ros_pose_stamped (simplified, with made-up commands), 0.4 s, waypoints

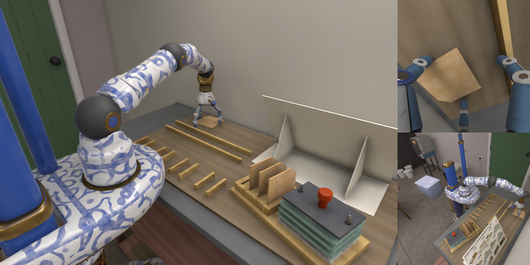R 643 199 816, -6 -1 -100, -60 80 3, 127, tips 0 -71 146, 62 36 147, -62 36 147. Base. Camera -169 -596 1360, 61 64 -47, 71 -71 -4
pose: {position: {x: 0.6430, y: 0.1994, z: 0.8157}, orientation: {x: 0.315, y: -0.948, z: -0.007, w: 0.031}}
gripper: {position: 0.1271}
thumb: {thumb_x: 0.0000, thumb_y: -0.0714, thumb_z: 0.1464}
index: {index_x: 0.0623, index_y: 0.0359, index_z: 0.1465}
middle: {middle_x: -0.0616, middle_y: 0.0359, middle_z: 0.1466}
base: {forward: 0.0000, left: 0.0000, turn_left: 0.000}

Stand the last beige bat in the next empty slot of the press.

pose: {position: {x: 0.6440, y: 0.1993, z: 0.8058}, orientation: {x: 0.315, y: -0.948, z: -0.007, w: 0.031}}
gripper: {position: 0.1082}
thumb: {thumb_x: 0.0000, thumb_y: -0.0594, thumb_z: 0.1464}
index: {index_x: 0.0530, index_y: 0.0308, index_z: 0.1465}
middle: {middle_x: -0.0525, middle_y: 0.0303, middle_z: 0.1465}
base: {forward: 0.0001, left: -0.0001, turn_left: 0.000}
